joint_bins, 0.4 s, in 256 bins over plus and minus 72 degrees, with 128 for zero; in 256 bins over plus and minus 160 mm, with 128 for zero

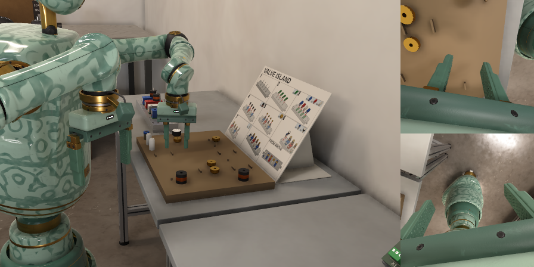R joints 142 85 -110 138 -117 128 -141, 311 -340 182, 0 0 -100, -50 -86 0, 110. L joints 106 27 -99 116 124 -99 33, 406 76 75, -1 1 -100, -100 -8 1, 45. Torso joints 287. Base. Camera 531 -1057 520, -5 94 -34, 100 6 3

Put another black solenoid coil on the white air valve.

128 128 128 128 128 128 128 255 122 101 132 100 128 126 109 104 128 128 128 128
